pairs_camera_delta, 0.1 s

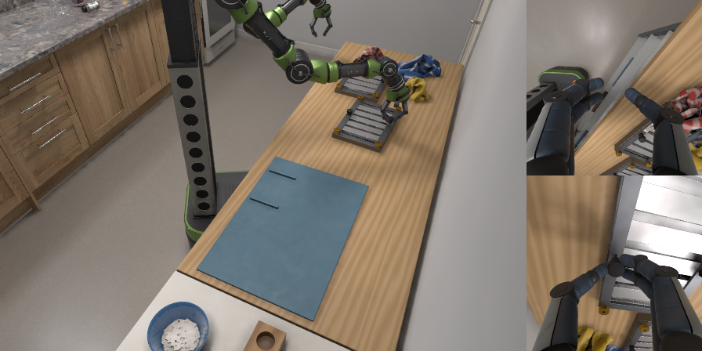R 538 -241 1650, 0 72 69, -97 -16 16, 15, tips 0 -16 144, 12 15 146, -12 16 146. L 302 -755 2094, 0 73 69, 100 -2 2, 30, tips 0 24 145, 12 -23 146, -12 -23 147. Base. Camera 1904, 0 -72 -69

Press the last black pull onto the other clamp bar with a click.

R: position x=-2 y=+11 z=+7 grip=-15 thumb thumb_x=+0 thumb_y=+22 thumb_z=-10 index index_x=+0 index_y=-19 index_z=-8 middle middle_x=+0 middle_y=-21 middle_z=-9 | L: position x=+0 y=+0 z=+0 grip=+1 thumb thumb_x=+0 thumb_y=-1 thumb_z=+0 index index_x=+0 index_y=+0 index_z=+0 middle middle_x=+0 middle_y=+0 middle_z=+0 | base forward=+0 left=+0 turn_left=+0.0
